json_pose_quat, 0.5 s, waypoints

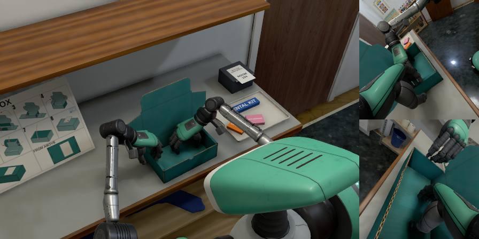R 609 -127 17, 6 0 -100, 17 99 1, 63, tips 14 6 124, 20 84 125, 4 85 125, -12 86 121, -28 88 109. L 575 43 93, 1 0 -100, -1 100 0, 30, tips 16 -25 124, 22 -69 125, 4 -70 125, -12 -70 121, -27 -72 109. Base. Camera -205 362 1110, 62 -35 -70, -50 -87 -1
{"right": {"position": [0.609, -0.127, 0.017], "rotation": [0.031, 0.086, 0.996, 0.003], "gripper": 0.063, "thumb": [0.014, 0.006, 0.124], "index": [0.020, 0.084, 0.125], "middle": [0.004, 0.085, 0.125], "ring": [-0.012, 0.086, 0.121], "little": [-0.028, 0.088, 0.109]}, "left": {"position": [0.575, 0.043, 0.093], "rotation": [0.006, -0.003, 1.000, -0.002], "gripper": 0.030, "thumb": [0.016, -0.025, 0.124], "index": [0.022, -0.069, 0.125], "middle": [0.004, -0.070, 0.125], "ring": [-0.012, -0.070, 0.121], "little": [-0.027, -0.072, 0.109]}, "base": [0.000, 0.000, 0.000]}

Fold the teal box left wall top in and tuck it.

{"right": {"position": [0.608, -0.129, -0.003], "rotation": [0.025, 0.085, 0.996, -0.003], "gripper": 0.061, "thumb": [0.017, 0.011, 0.124], "index": [0.022, 0.088, 0.125], "middle": [0.004, 0.086, 0.125], "ring": [-0.012, 0.085, 0.121]}, "left": {"position": [0.578, 0.043, 0.079], "rotation": [0.003, -0.003, 1.000, 0.000], "gripper": 0.031, "thumb": [0.015, -0.025, 0.124], "index": [0.020, -0.071, 0.126], "middle": [0.004, -0.070, 0.126], "ring": [-0.013, -0.071, 0.121], "little": [-0.028, -0.072, 0.109]}}
